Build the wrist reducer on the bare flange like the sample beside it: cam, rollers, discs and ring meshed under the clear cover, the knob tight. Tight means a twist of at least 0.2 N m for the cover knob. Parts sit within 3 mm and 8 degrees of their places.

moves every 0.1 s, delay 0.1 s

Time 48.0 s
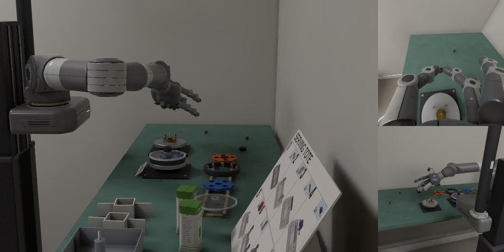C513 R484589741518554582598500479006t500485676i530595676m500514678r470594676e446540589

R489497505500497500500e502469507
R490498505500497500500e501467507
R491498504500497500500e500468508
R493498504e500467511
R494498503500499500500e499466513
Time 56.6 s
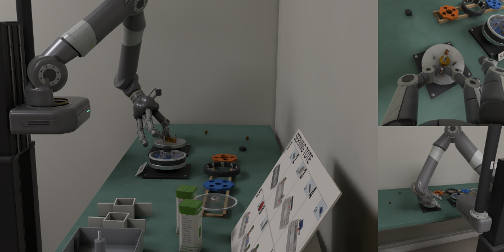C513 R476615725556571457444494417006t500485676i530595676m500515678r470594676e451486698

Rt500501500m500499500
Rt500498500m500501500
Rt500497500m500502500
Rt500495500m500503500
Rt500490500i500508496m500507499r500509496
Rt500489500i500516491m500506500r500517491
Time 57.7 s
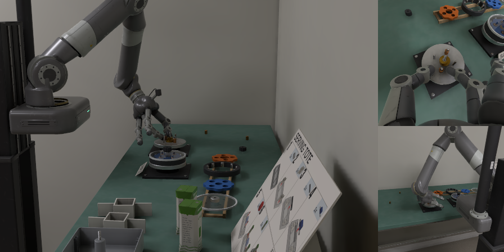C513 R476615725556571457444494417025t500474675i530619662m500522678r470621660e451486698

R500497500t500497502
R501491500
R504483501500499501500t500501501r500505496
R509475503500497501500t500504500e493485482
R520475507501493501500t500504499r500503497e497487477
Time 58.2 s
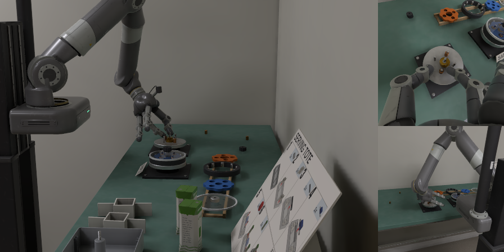C513 R478610726556571458446494416027t500472677i530624657m500522678r470623658e448481694

R533479513501489503500e502491473
R541484517502486504500e507497472
R544491518502484504500e513504472
R546496518502484504500e517510474
R547499519502484504500e519515475
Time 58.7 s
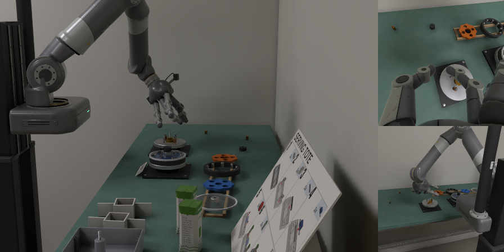C513 R498601734560576474467493406024t500475676i530624657m500522678r470625657e453481679

R547502519502483504500e521519476
R546505519502483504500e522522478
R546507519502483504500e523526480
R547508519501483504500e523530483
R546509520501484504500e522533486
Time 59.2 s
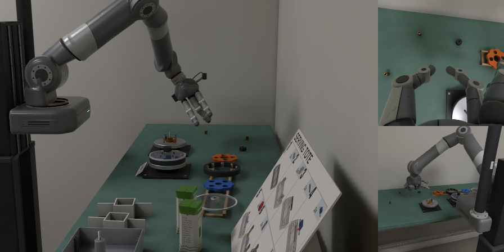C513 R524603745558581493498493400024t500475676i530624657m500522678r470625657e465495669

R545511519501484504500e521535490
R545513519500483504500e520538494
R545515518500484504500e519541498
R542516518500485503500e516541502
R538517517500487503500e513540507
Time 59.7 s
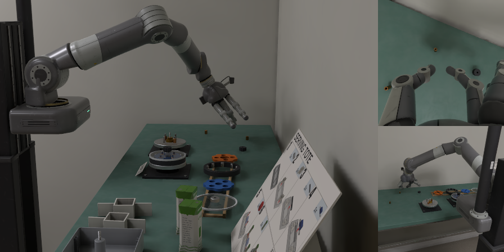C513 R549610756550586508529492405024t500475676i530624657m500522678r470625657e476516668

R530518513500490502500
R519518509500493501500
R510515506501496500500
R503510503
R500506501
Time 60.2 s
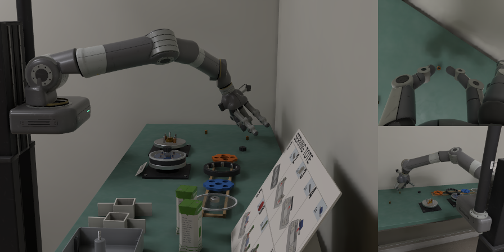C513 R561618761545588514542493410024t500475676i530624657m500522678r470625657e479529672

hold
R499501501
hold
hold
hold
R500503501500499500500
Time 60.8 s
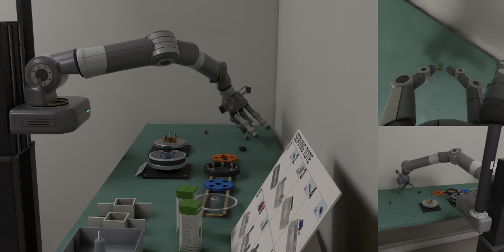C513 R561619762545588515542493410024t500475676i530624657m500522678r470625657e479529672

R500507501
R499509501
R499509500
R500508499499500500500
R500507499
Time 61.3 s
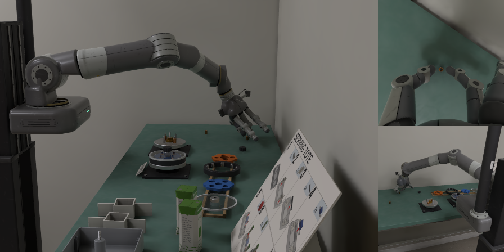C513 R561624762545588515543493410024t500475676i530624657m500522678r470625657e479531673

R500504500
R500502500
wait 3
Rt500504500m500495500
hold
Rm500495500
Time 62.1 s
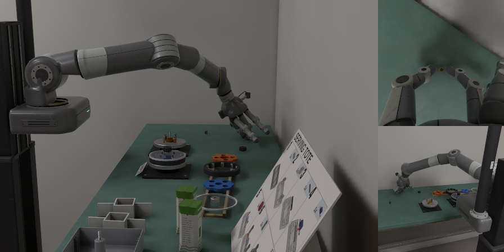C513 R561625762545588515543493410020t500476676i530624657m500520678r470625657e479532673

Rt500504500m500495500
Rt500504500m500495500
Rt500504500m500495500
Rt500504500m500495500
Rt500504500m500499500
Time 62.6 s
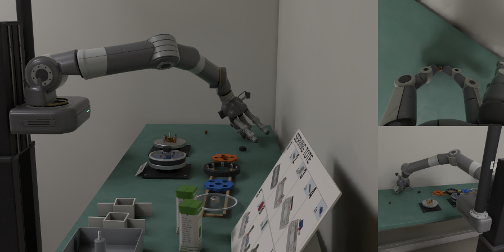C513 R561625762545588515543493410010t500480676i530624657m500513678r470625657e479532673

Rt500502499i500499501m500496498r500499501
Rt500504498i500495505m500491496r500494505
Rt500506497i500493506m500487494r500493506
Rt500507497i500492506m500489495r500492506
R499498499i500492506r500492506
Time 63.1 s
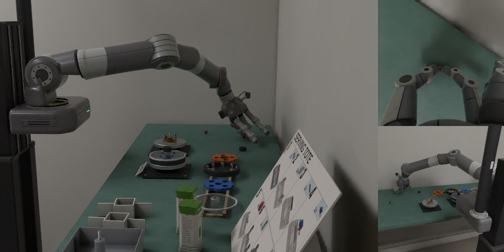C513 R561625762545588514543493410005t500482675i530619662m500510677r470619661e479532673

R497491498t500507498i500492506m500492497r500492506
R490486494500499500500t500502500i500492505m500498500r500492505
R478485488500497500500t500502500i500492505m500497500r500492505
R467486482500496500500t500501502i500515489m500501503r500514489e495476468
R460486478500496500500
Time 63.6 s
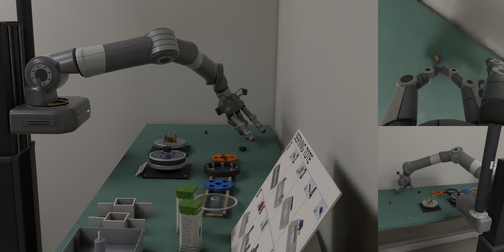C513 R554619758545588516546492411000t500485675i530608670m500506676r470608669e478523664

R455487475500495501500t500503501
R461489479500496501500t500505500
R480495489t500501499m500498499
Rt500504498i500500499m500494497r500499501
R500501501i500497502r500495505
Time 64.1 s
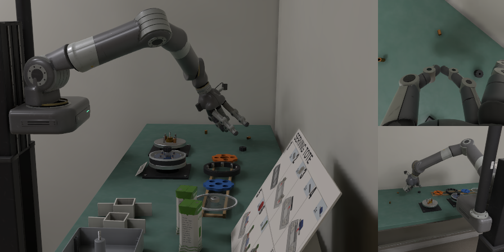C513 R537614749545588519551493414000t500487676i530623658m500507678r470624657e473512652

Ri500496503m500495498r500493506
Ri500499501r500492506
Ri500501499r500496503
Rr500495504
R499500500i500501499r500495504
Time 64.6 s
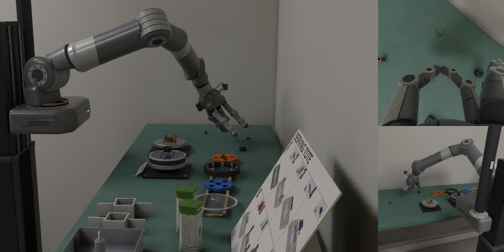C513 R537614749544588519551493414000t500487676i530615665m500507678r470616664e473512652

R498500500t500503499r500496503 B502500500
R496500500r500499501 B504500500
R495500500m500496499 B505500500
R494500500 B506500500
R492499500t500502499r500502498 B508500500
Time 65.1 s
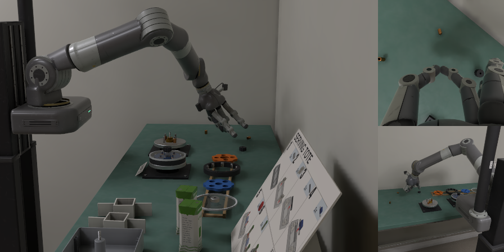C513 R536614749544588519551493414000t500487676i530613666m500507678r470613667e475511652

R491500500m500496498r500503498 B510500500
R490500500r500501499 B511500500
R488500501 B512500500
R487500501r500500499 B513500500
R487500501r500499501 B514500500
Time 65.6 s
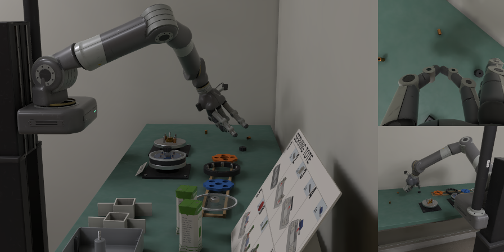C513 R536614749544588519551493414000t500487676i530613666m500506678r470614666e480508652

R486500500r500497502e498497498 B514500500
R485500500m500497499 B515500500
R484500501r500499500 B516500500
R485500501r500499500 B516500500
R484500501 B516500500
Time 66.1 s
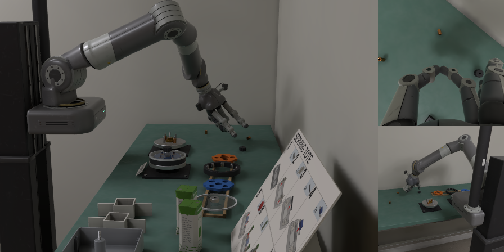C513 R537614749544588519551493414000t500487676i530613666m500507678r470611667e487505652

R484500500 B516500499
R485500500e499497500 B516500499
R485500501 B515500500
R486500501 B515500500
R486500501 B514500500
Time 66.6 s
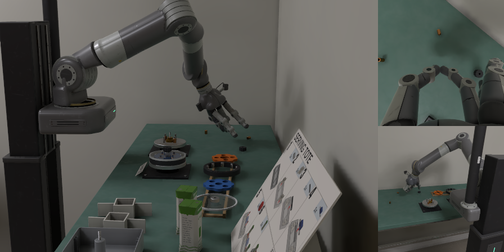C513 R537614749544588519551493414000t500487676i530613666m500507678r470610668e494502652

R488500500t500502499 B513500500
R488500500 B512500500
R489500500 B511500500
R490500500 B510500500
R492500500e500500499 B508500500
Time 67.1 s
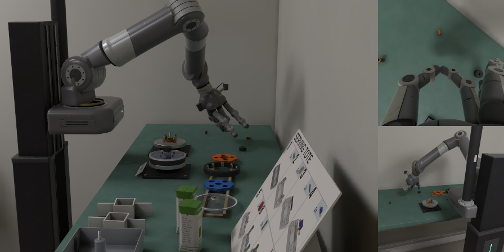C513 R537614748544588518551493414000t500487676i530613666m500507678r470610668e500499653

R494500500 B506500500
R495500500 B505500500
R496499501 B504500500
hold
hold
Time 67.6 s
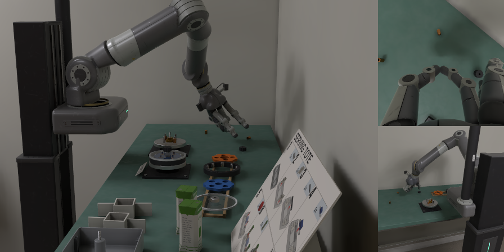C513 R537614749544588518551493414000t500487676i530613666m500507678r470610668e502499653

hold
Rt500499500i500505496m500501500r500501500
Rt500481506m500520506r500504497
Rt500459509i500505496m500547508r500509494
Rt500431502i500505496m500572502r500512491
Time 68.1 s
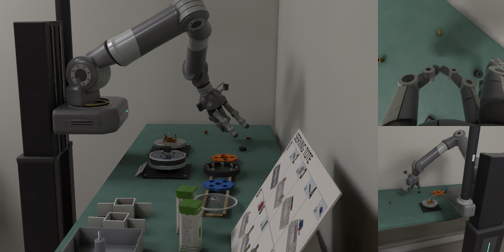C513 R537614749544588518551493414017t500477679i530615665m500518682r470612666e502499653

Rt500445498i500505496m500555497r500510492
Rt500462493i500505496m500537492
Rt500478492i500505496m500518493
Rt500486494i500505495m500510496
hold
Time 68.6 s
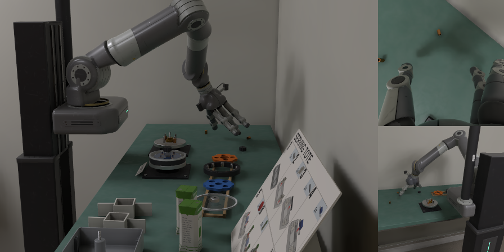C513 R537614749544588518551493414152t500412678i530621660m500588679r470624657e502499653

R502499501499500501500t500505499m500494500
R506496504498498504500t500512500m500488500
R510495507497497506500m500489500
R513497508496497507500t500509499m500490499
R513499509496496508500t500507499m500490499
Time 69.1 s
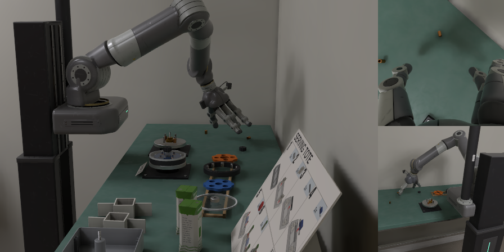C513 R540612751537591516554493416135t500419677i530619662m500578679r470624657e503501655

R513501509496496508500t500507499m500489499
R514502508495497507500t500507500m500488500
R514503509495497507500t500507500m500487500
R514503509495496507500t500508500m500487501
R513503509495496508500t500508500m500487500
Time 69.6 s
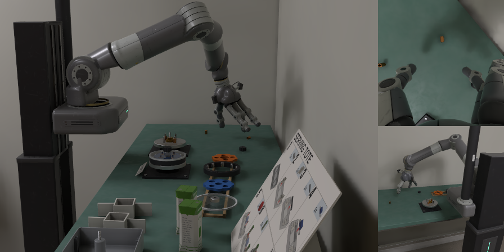C513 R548614756522597510560494420106t500429676i530619662m500559678r470624657e508510661

R513503509495497507500t500509500m500488498
R514504509494497507500t500509500m500488492
R514504509494496507500t500510500m500488486
R513505509495496507500t500510500m500488485
R513505509495497506500t500510500m500489490
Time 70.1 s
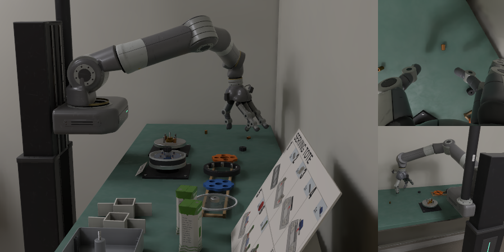C513 R555616760507600501567496426073t500442676i530619662m500538667r470624657e511521675

R513505509494497506500t500509498m500490496
R513505509494496506500t500511491
R514507509494496506500t500512486m500495499
R513508509494497505500t500511485m500495500
R511509509495497505500t500511489
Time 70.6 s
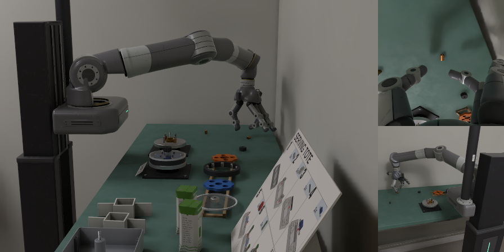C513 R562619765495599490572497431043t500460666i530619662m500526660r470624657e509534695

R507509506496498503500t500509495e491529532
R503507502t500507499e496517514
R502504499t500505501e500506503
R501502499e501502500
R500501500500500500500t500504499i500504496m500497498r500499501e500500499
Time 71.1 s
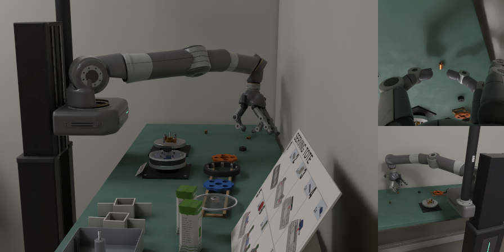C513 R565623767491598485574497433028t500471658i530619662m500522660r470624657e506543704

Rt500502500i500505495m500500499r500501500e500500499
R500500499t500501499i500505495m500498499r500499500
Rt500503498i500503498m500495498r500496504
Rt500502500i500505496m500501501r500501499
hold
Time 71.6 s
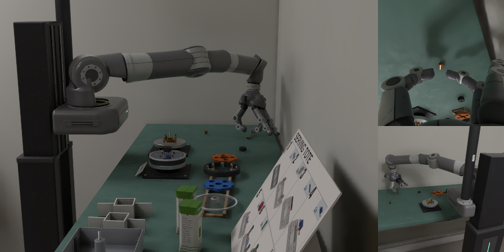C513 R565623767491598485574497433021t500475657i530620661m500519658r470621661e507543703

Ri500504496r500503497
R501502500i500502498
R501506500i500502498
R501510500i500504496
R500510500
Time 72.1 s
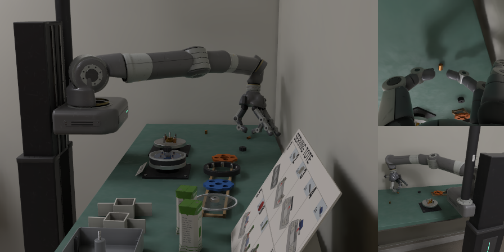C513 R565625767491598485574497433023t500475658i530622659m500522660r470624657e506545704

R500509500
R500507500
R500505500
R500503500
hold
